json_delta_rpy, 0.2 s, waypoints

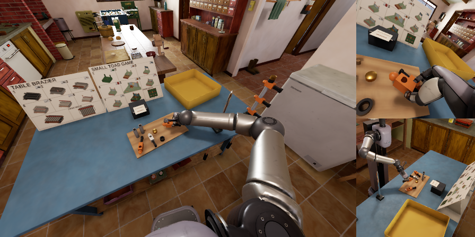R 575 -107 95, 9 33 -94, 97 -26 0, 11, tips 13 22 104, 13 54 105, 6 38 53, -8 35 48. Base. Head -15 49. Camera 127 -22 658, 64 -17 -75, -26 -97 0

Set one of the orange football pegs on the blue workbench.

{"arm": {"position": {"x": -20.2, "y": -67.2, "z": 90.0}, "rotation": {"roll": -0.4, "pitch": 0.0, "yaw": -16.8}, "grip": 0.00, "thumb": {"thumb_x": 1.0, "thumb_y": 11.9, "thumb_z": -3.0}, "index": {"index_x": 1.6, "index_y": -10.7, "index_z": -3.4}, "middle": {"middle_x": 0.0, "middle_y": 0.1, "middle_z": -0.1}, "ring": {"ring_x": 0.0, "ring_y": 0.1, "ring_z": -0.1}}, "base": {"forward": -0.1, "left": -0.1, "turn_left": 0.0}, "head": {"pan": 0.5, "tilt": -0.4}}
